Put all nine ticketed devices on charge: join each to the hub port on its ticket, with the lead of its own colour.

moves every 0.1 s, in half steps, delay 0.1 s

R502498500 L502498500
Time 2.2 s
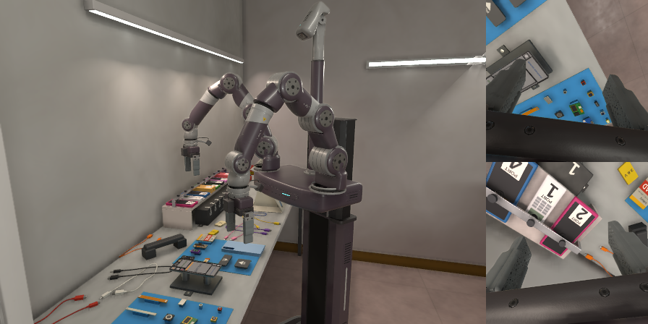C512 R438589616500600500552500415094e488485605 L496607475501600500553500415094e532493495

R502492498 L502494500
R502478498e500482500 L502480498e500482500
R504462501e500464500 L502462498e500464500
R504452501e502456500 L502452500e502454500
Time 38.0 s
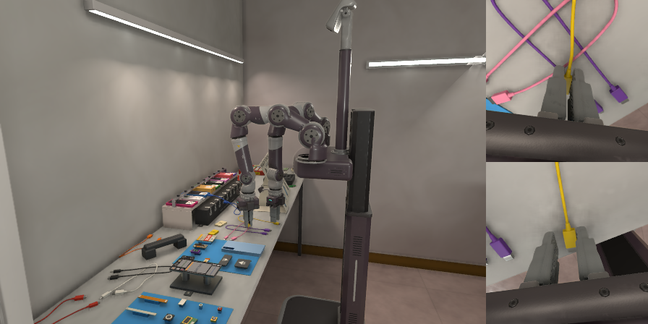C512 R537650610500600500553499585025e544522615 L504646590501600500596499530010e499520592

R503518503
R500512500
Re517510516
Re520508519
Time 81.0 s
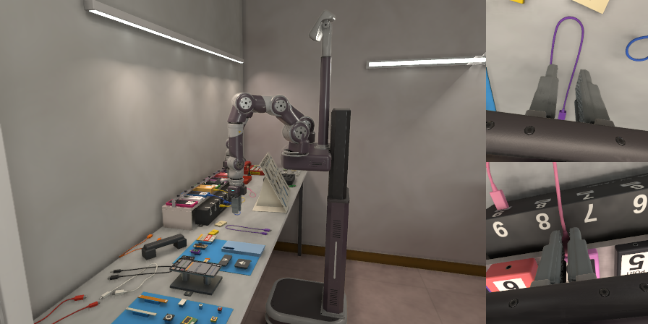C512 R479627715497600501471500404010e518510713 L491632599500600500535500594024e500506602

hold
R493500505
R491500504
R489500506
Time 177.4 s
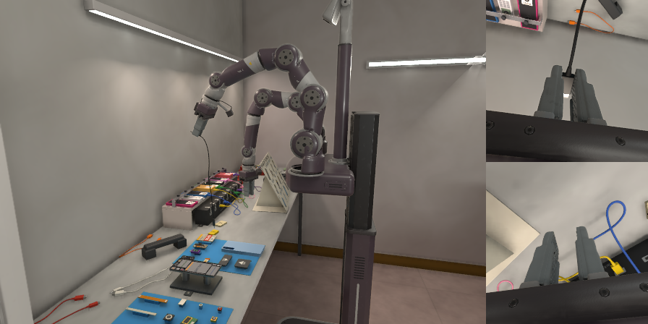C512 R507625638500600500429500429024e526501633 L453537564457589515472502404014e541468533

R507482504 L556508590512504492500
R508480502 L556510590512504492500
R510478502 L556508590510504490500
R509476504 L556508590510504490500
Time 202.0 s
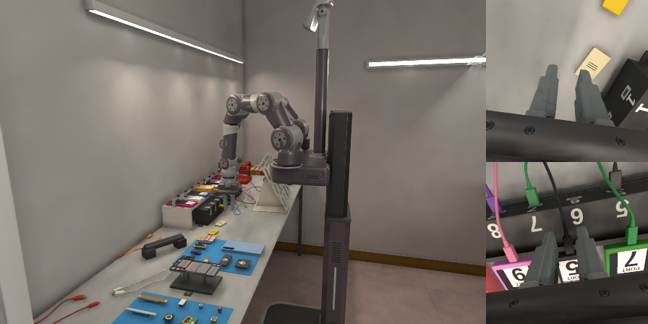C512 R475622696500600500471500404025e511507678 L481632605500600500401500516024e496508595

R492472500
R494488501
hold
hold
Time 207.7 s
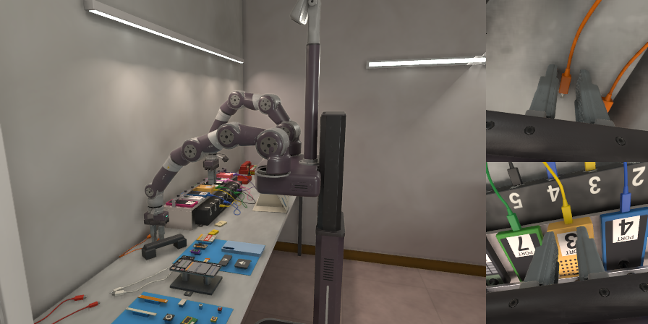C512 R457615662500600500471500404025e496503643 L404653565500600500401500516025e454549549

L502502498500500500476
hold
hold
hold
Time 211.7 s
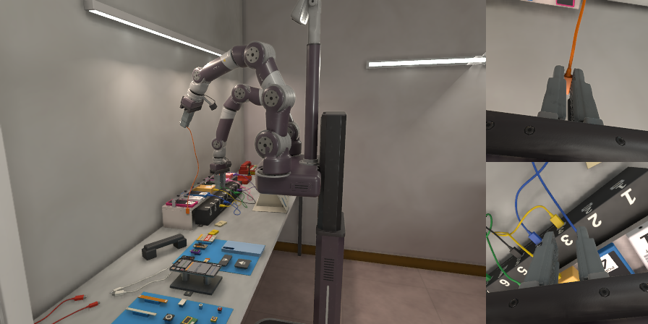C512 R470615638500600500430500429025e500496629 L437530588459587529461512409010e515465532

L558502564513494486500
L543502546510496490500
L527500526508498493500
L512500511
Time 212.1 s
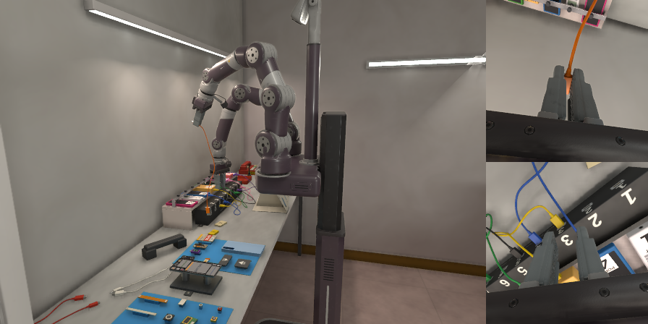C512 R470615638500600500429500429025e499496629 L448530600464587534468523408010e517465533

hold
hold
hold
hold
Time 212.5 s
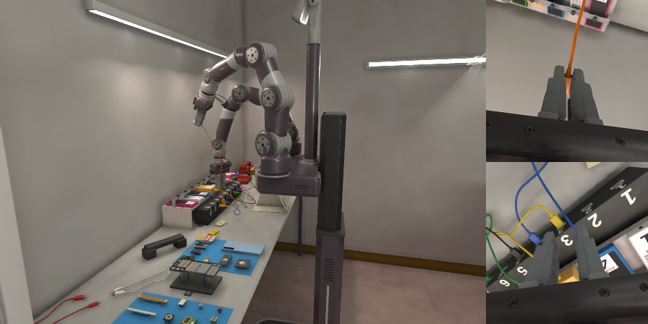C512 R470615638500600500429500429025e499496629 L448530601465587535468524409010e517465534

hold
hold
hold
hold
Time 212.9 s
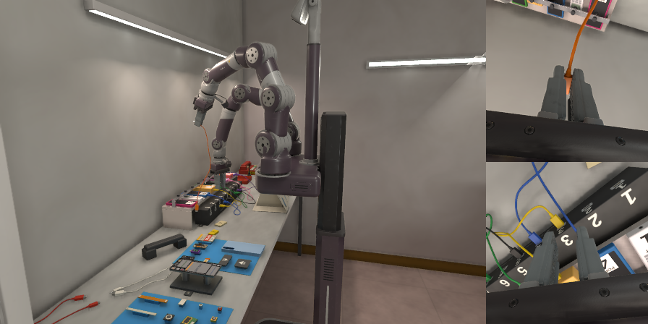C512 R470615638500600500429500429025e499496630 L448530601465587535468524409010e517465534

hold
hold
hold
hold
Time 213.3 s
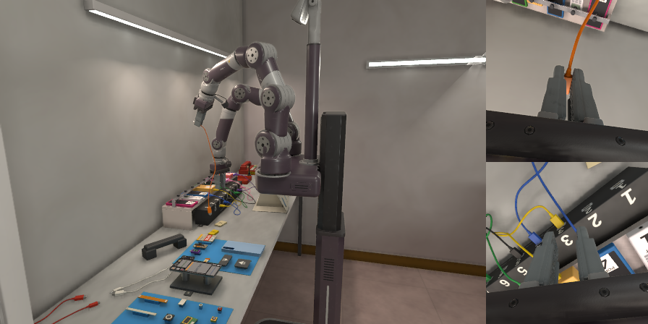C512 R470615638500600500429500429025e499496630 L448530601465587535468524409010e517465534

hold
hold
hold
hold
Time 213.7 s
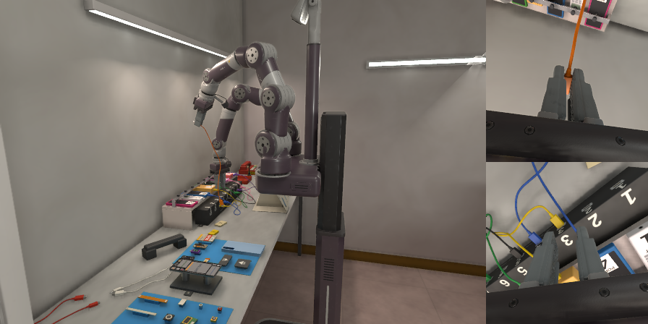C512 R470615638500600500429500429025e499496630 L448530601465587535468524409010e517465534

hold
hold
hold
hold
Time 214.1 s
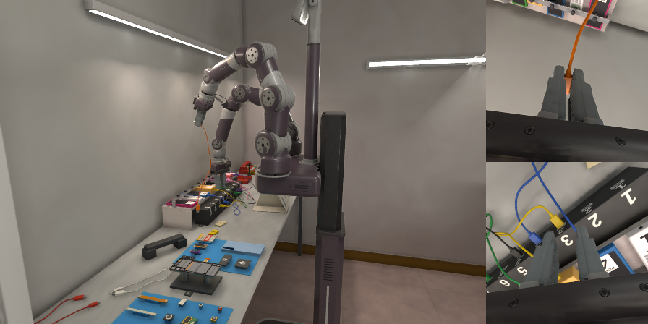C512 R470615638500600500429500429025e499496630 L448530601465587535468524409010e517465534

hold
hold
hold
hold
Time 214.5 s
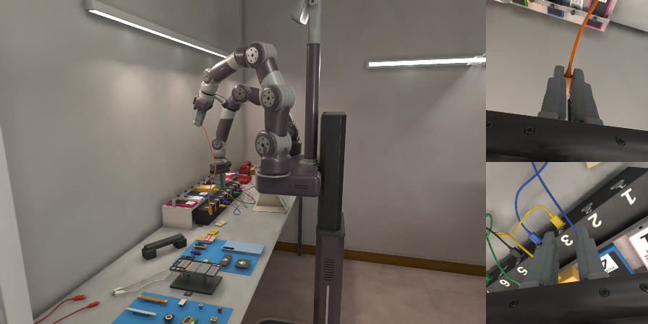C512 R470615638500600500429500429025e499496630 L448530601465587535468524409010e517465534

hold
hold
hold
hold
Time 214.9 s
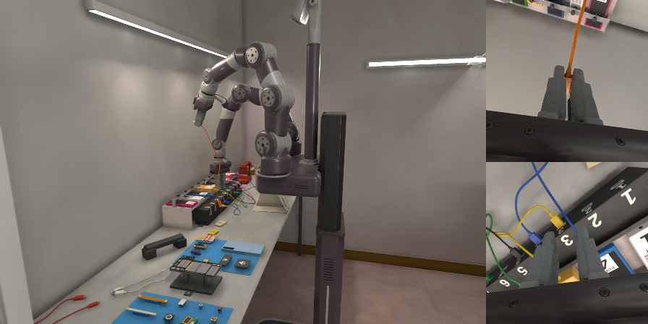C512 R470615638500600500429500429025e499496630 L448530601465587535468524409010e517465534

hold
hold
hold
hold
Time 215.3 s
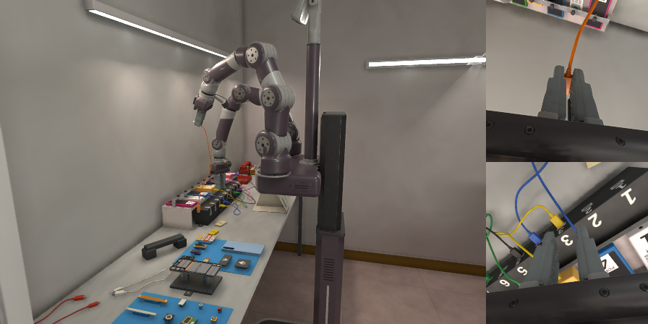C512 R470615638500600500429500429025e499496630 L448530601465587535468524409010e517465534

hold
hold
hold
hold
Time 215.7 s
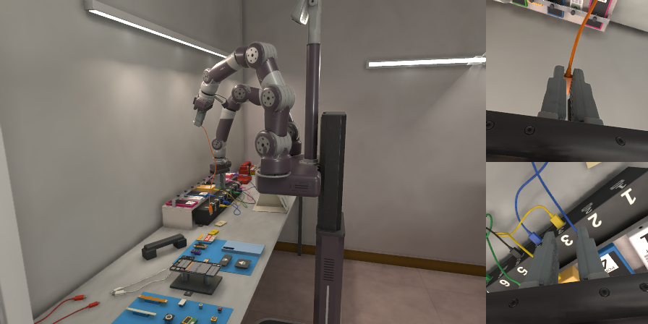C512 R470615638500600500429500429025e499496630 L448530601465587535468524409010e517465534

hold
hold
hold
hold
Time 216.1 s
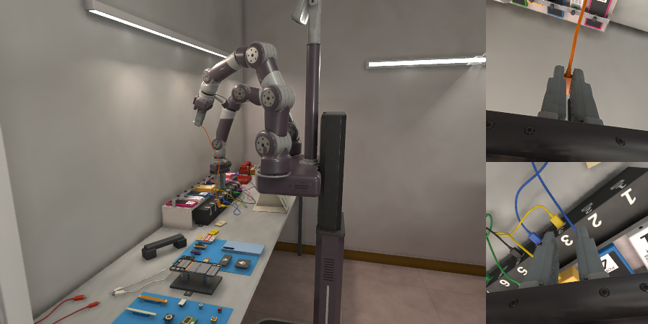C512 R470615638500600500429500429025e499496630 L448530601465587535468524409010e517465534

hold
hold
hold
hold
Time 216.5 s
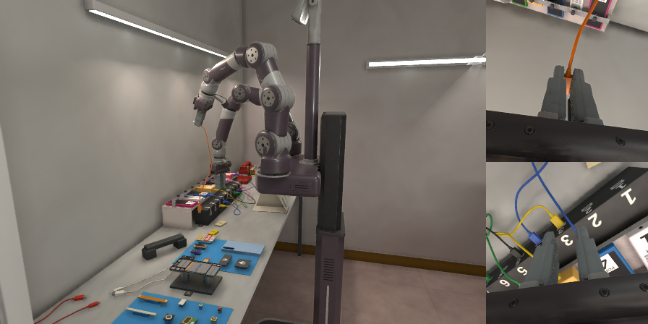C512 R470615638500600500429500429025e499496630 L448530601465587535468524409010e517465534

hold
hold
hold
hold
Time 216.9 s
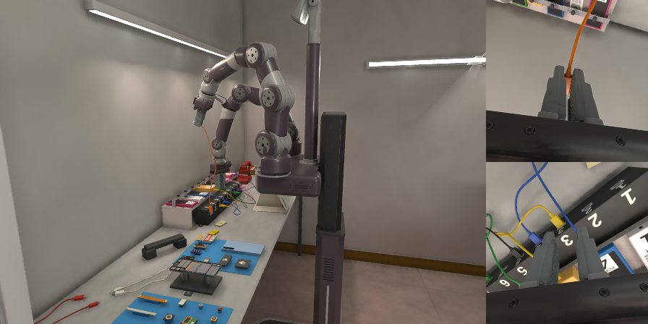C512 R470615638500600500429500429025e499496630 L448530601465587535468524409010e517465534

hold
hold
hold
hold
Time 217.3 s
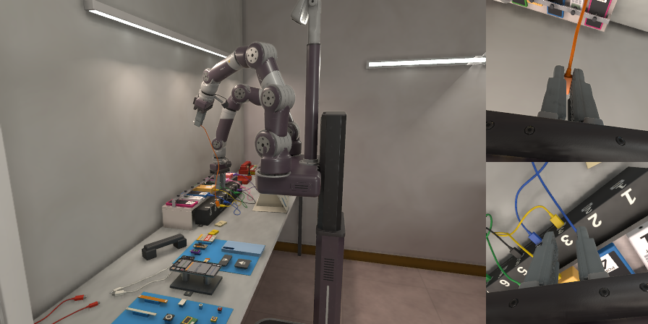C512 R470615638500600500429500429025e499496630 L448530601465587535468524409010e517465534

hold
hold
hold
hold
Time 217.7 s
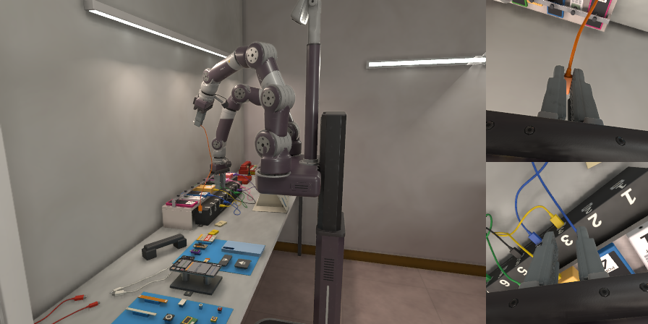C512 R470615638500600500429500429025e499496630 L448530601465587535468524409010e517465534

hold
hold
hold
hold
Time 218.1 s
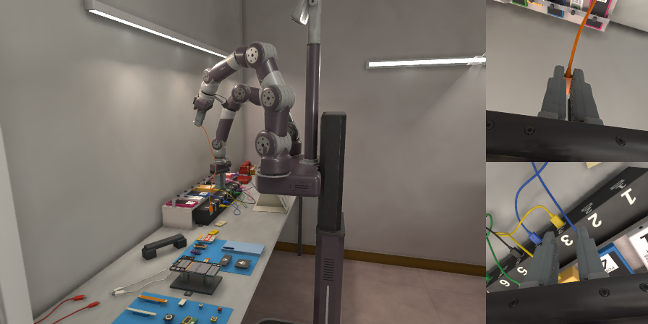C512 R470615638500600500429500429025e499496630 L448530601465587535468524409010e517465534

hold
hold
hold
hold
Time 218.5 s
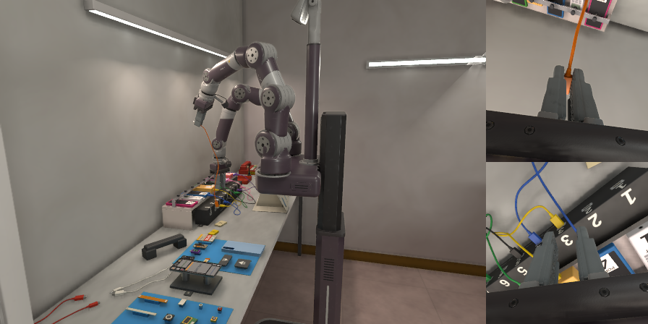C512 R470615638500600500429500429025e499496630 L448530601465587535468524409010e517465534

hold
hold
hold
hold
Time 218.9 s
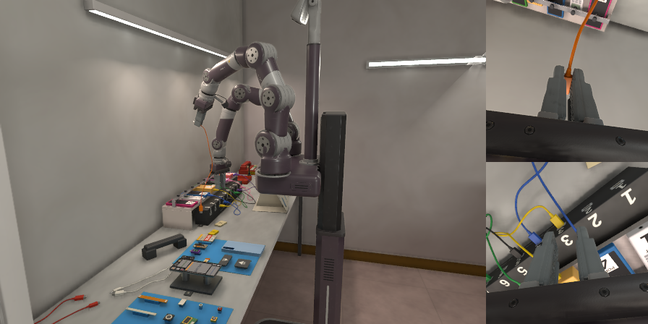C512 R470615638500600500429500429025e499496630 L448530601465587535468524409010e517465534

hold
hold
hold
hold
